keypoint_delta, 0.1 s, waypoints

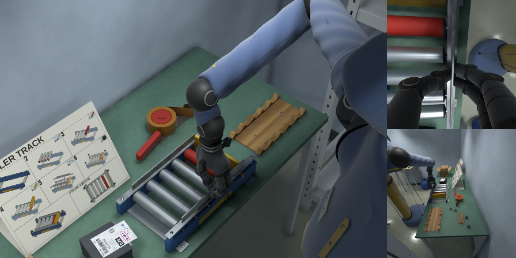R 71 1348 1051, 6 100 -5, 73 -7 -68, 0, tips 0 -9 174, 15 11 177, -15 12 177. Base. Camera 1460, 0 72 70, 100 -1 0

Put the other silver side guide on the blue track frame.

R501503499497501500497501500t500516492i500482491m500486494 B500500500
